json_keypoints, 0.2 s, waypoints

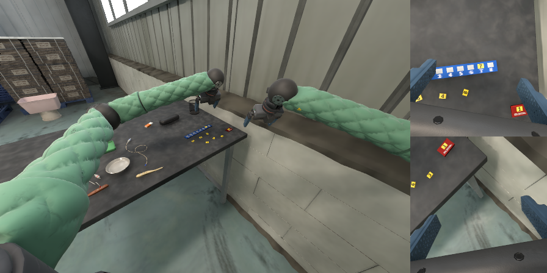R 762 -79 163, 47 17 -87, 34 -94 0, 110. L 891 209 161, 38 31 -87, 63 -78 0, 110. Camera 149 22 485, 79 20 -57, 25 -97 0
{"right": {"points": [705.4, -99.5, 266.4, 739.8, -17.9, 162.5, 784.0, -140.2, 162.5]}, "left": {"points": [845.1, 172.1, 265.9, 931.5, 158.4, 161.1, 849.6, 259.4, 161.0]}}

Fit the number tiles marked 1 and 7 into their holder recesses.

{"right": {"points": [705.6, -99.3, 266.6, 739.9, -17.8, 162.7, 784.1, -140.0, 162.7]}, "left": {"points": [835.8, 171.7, 284.0, 922.9, 154.8, 180.3, 846.4, 259.9, 180.4]}}
